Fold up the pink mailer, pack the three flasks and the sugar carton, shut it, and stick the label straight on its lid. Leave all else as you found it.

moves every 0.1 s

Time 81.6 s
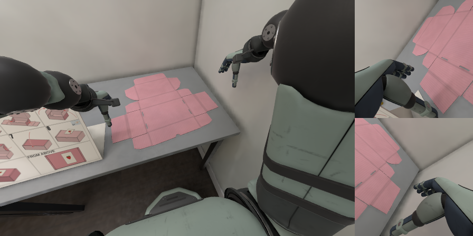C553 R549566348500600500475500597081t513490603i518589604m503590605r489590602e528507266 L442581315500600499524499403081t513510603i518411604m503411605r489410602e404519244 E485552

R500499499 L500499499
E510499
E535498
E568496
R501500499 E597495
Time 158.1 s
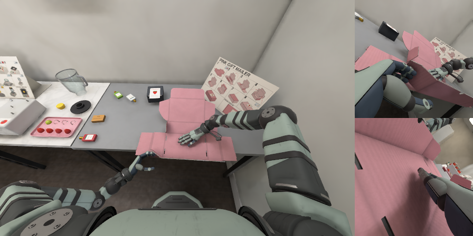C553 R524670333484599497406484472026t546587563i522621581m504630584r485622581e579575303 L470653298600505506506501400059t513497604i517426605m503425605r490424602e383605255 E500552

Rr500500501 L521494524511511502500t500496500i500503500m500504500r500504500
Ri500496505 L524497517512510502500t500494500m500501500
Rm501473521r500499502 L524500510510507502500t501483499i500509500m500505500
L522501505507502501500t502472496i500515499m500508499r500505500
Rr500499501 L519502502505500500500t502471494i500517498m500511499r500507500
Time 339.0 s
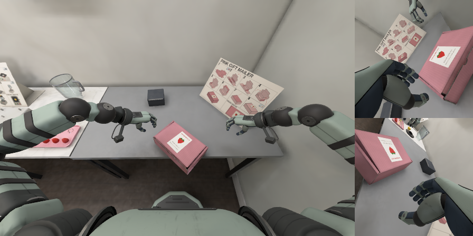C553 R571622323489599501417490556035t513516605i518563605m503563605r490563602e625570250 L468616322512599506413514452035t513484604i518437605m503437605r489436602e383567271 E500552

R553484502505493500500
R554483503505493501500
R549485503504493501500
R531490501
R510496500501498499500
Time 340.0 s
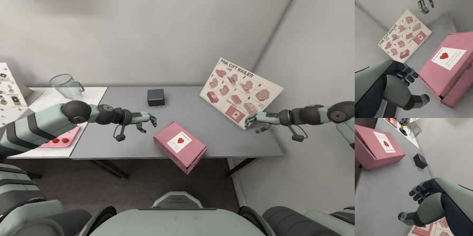C553 R588619323484599500424487564041t512513605i518566606m503566605r490566602e626571244 L468619324521598499421517441042t513488604i518433605m503433605r489433602e382569270 E500552

R482508494488528506500t500489500i500510500m500510500r500510500 L496513505488483488500t500511500i500490500m500490500r500490500
R482507492488529506500m500508500r500508500 L496514505487483487500
R479506491488528507500 L497513505488483487500
R470508490488527507500 L497513505488483488500
R460510489489526506500 L498513505488483488500
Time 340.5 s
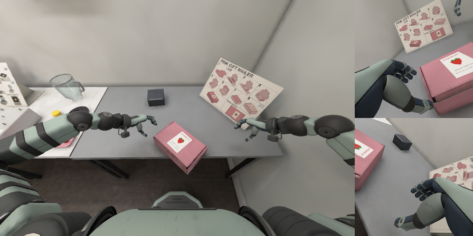C553 R575623319469595490467499594059t512503605i518575606m503575605r490575602e627574239 L467626327545589487448514416060t513497604i518425605m503425605r489425602e380574267 E500552

R453512489490523505500 L498514505487483487500
R451512489492519504500e497496525 L497514504488484487500
R449513490493516504500e494497535 L497515504488483488500
R450514491495513503500 L498516504488484489500
R455518492496511503500 L500522503492488491500
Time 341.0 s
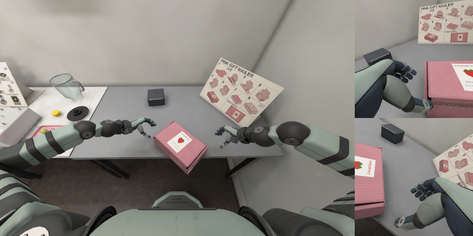C553 R551629315460591489495510599060t512503605i518575606m503575605r490576602e624572253 L467632329565575485475503403060t513497604i518425605m503425605r489425602e380579265 E500552

R462523493497509502500 L502528501495493494500
R475530495497506501500 L503530500
R486534497 L504529500
R494536498500501501500 L504529499
R497534498 L504526499
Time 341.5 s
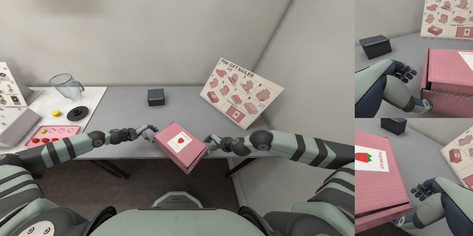C553 R539647313457590489504514599060t512503605i518575606m503575605r490576602e619576267 L469649329569571486481500402060t513497604i518425605m503425605r489425602e382586268 E500552

R496521499 L505516498
R494507499 L506506498
R494500499 L506500499
R494499499 L505500499
L503499499
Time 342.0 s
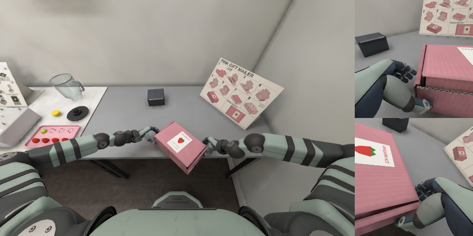C553 R536651313457590489504514599060t512503605i518575606m503575605r490576602e617579270 L472652329569571486481500402060t512497604i518425605m503425605r489425602e384588270 E500552

R499499499
L501499499
Lt500499501
Rt501500500
Lt501499501
hold
R501499499
Lt501498500
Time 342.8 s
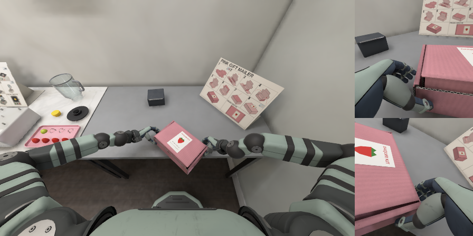C553 R536651313457590489504514599060t512503605i518575606m503575605r490576602e617578271 L472652329569571486481500402060t512498605i518425605m503425605r489425602e384588270 E500552

hold
hold
R504501503500497500500 L502501499500497500500
R509501508500494500500 L505501498500494500500
R515500517500491500500 L510501495500491500500
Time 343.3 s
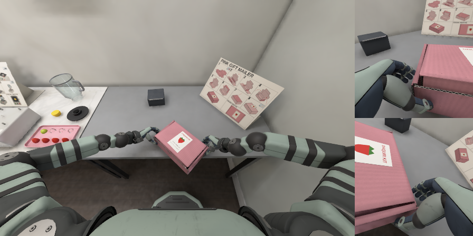C553 R539651315458590486498514599060t513503605i518575606m503575605r490576602e618578269 L473653329570571490486500401060t512497605i518425605m503425605r489425602e385588270 E500552

R520499525500488500500 L516500494501487500500t502498500
R523500530500485500500 L519500493501485500500
R523500532500484500500t500501500e496500506 L521500492500484500500
R521499532500483500500e493501512 L523499492500483500500
R520500532500483501500 L524499492500483500500
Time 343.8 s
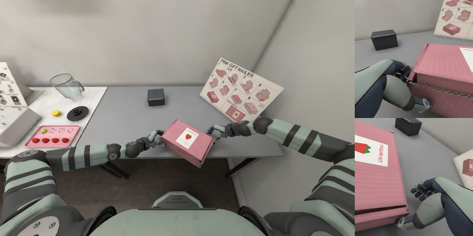C553 R550651332464590475470514594061t512502605i518575606m503575605r490576602e617577270 L483653326570571510515500401059t512496604i518424605m503425605r489425602e388594274 E500552

R519499532500483500500 L525499492501483499500e522526515
R518500531500484500500t500502500 L526499492501483499500t502500500e528530516
R515499529500486500500 L525499493500484500500
R513499526500487500500 L525499494500486500500
R512499523500487500500 L526499494500487500500e557497546
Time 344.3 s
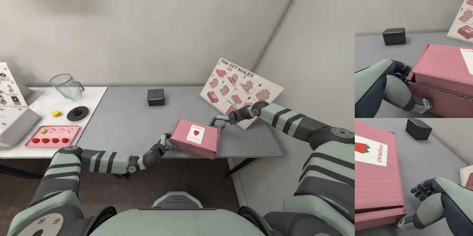C553 R559651347472590466445514582060t512503604i518575606m503575605r490576602e608576282 L496653323565571529542499409061t513497604i518423605m503425605r489425602e404607284 E500552

R511499523500487500500 L525500493500487500500i500502501e575473558
R509500519500490500500t501501500 L520500496501490500500i500503501e571468546
R506499513501493500500 L514499497501492501500i500504501e551478525
R502499506501496500500t502502500 L508499497501495501500t500499500
hold
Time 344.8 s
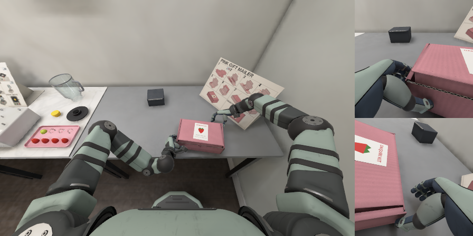C553 R563651354476590463434513574060t512503604i518575606m503575605r490576602e597576292 L503653322559571539555500416061t514497604i517423606m503425605r489425602e432594302 E500552

R498499499 Li500504500
R499499499
L500499498t499500500i500505500
R499500502500498499500t502502500 L503499495500498500500
R498500507500494499500 L508500491500494500500
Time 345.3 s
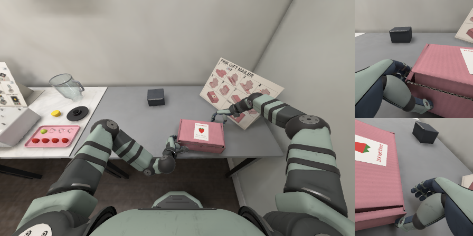C553 R563651355478590462432514572060t512503604i518575606m503575605r490576602e596576293 L504653321558571540557500418061t513498604i517424605m503425605r489425602e435594303 E500552

R497500511500491500500 L510500490500491500500
R496500512500491500500t502503501i500501500 L510500490500491500500e532497503
R497485510500493500500t500502501i500498500m500496500r500496500 L507500492500493500500t500498501
R500462508501497500500i500494500m500493500r500493500 Li501504501
R494459499503501499500t499500500i500490500m500490500r500490500e508475495 Lt500499500
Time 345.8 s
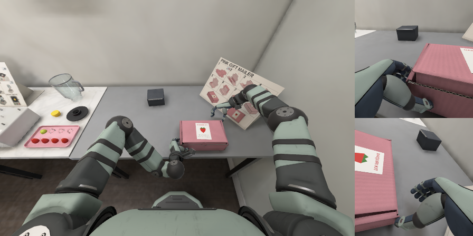C553 R562642361482590461424513564055t513504605i518571606m503571605r490571602e584574299 L507653318553571546566500425060t513497605i518425606m503425605r489425602e448591304 E500552

R483474485506502497500t500498500i500489500m500489500r500489500e530481485
R475487476509502497500i500489500m500488500r500489500 Lt500497500i500503500m500501500r500503500
R471489474510502496500i500494500m500495500r500495500 Lt500494500i499504499m500502500r500505500
R466488471512503496500t500498500i500494500m500495500r500495500 Lm500503500r500505500
R461490469513503496500t500504500i499496499m500499499 Lt500494500i500505500m500503500r500505500
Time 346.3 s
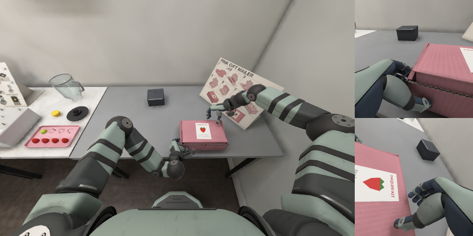C553 R548635349487597478428506570045t512501605i518559606m503559605r490559602e602568287 L507653318553571546566500425056t512495605i517425605m503427605r489429602e448591305 E500552

R462495468512503497500t501519499i499490497m501495498 Lt501494500i500506500m500503500r500504500
R468502471510502497500t500501500i500499500m500498500 Lt501496500
R480511478506501498500t500500499m500499501 Lt500497500i500505500r500502500
R492517484t500498499 Lt500498500i500504500
R498515485t500506499e505511496 Lt500499500
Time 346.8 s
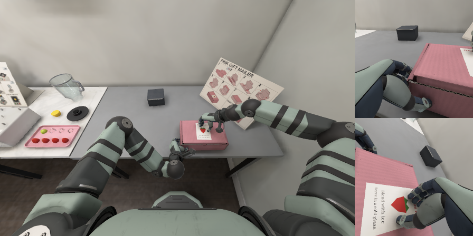C553 R537640339490599490431500572036t512509604i518557605m503557605r490558602e608570282 L508653318553571546566500425054t512495605i517426605m503429605r489433602e448591305 E500552

R499509482t500509500 Li501503500
R500507479 Lt500499500
R500506477499500499500t500506501
R500504477498500499500t500506500 Li500502500
R500503476498500498500t500506500
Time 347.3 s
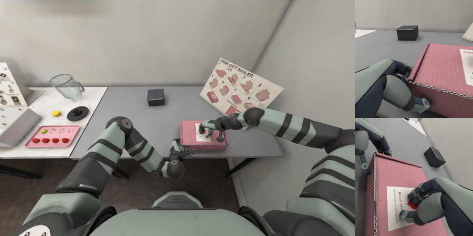C553 R537641329491599490431500572025t512519605i518557606m503556605r490558602e612572278 L507653318553571546566500425055t512495604i518426605m503429605r489433602e448592305 E500552

R499503476498500498500t501514497i500493498m500497499
R499503479t502524492i499486495m501493498 Lt501499500
R500503487498499499500t500499500i500501500m500501501
hold
R500503497r500499500
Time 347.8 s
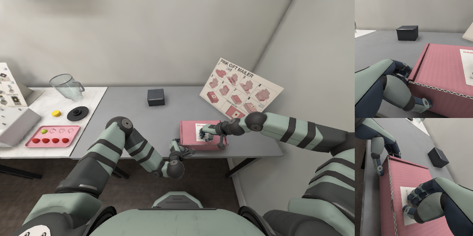C553 R536642323492599489431502572016t513526604i518555605m503554604r490558602e613572275 L507653319553571546566500425055t512496604i518426605m503429605r489433602e448592305 E500552

Lt500499500
Rm500504501
hold
Rm500505501
Rm500505502
Rm500505502
Rm500505502
L499499499
Rm500506502
Rm500506503
hold
Rm500506503r500499501
Rm500507503
